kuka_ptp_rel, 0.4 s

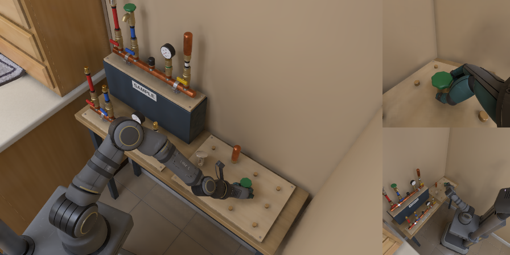R joints 7 57 -49 107 -23 -26 120, 445 -413 36, 69 -10 -72, -14 -99 0, 20, tips 13 22 104, 18 54 105, 3 55 105. Torso joints 571. Base. Camera -172 -410 1105, 58 21 -78, 38 -92 4

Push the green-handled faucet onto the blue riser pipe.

PTP_REL {A1 -5.95, A2 -12.57, A3 -2.17, A4 4.42, A5 -4.12, A6 9.17, A7 -1.33}
GRIP(4.7)
SET_thumb({thumb_x -0.3, thumb_y 2.2, thumb_z -1.1})
SET_index({index_x 0.9, index_y -2.0, index_z -0.2})
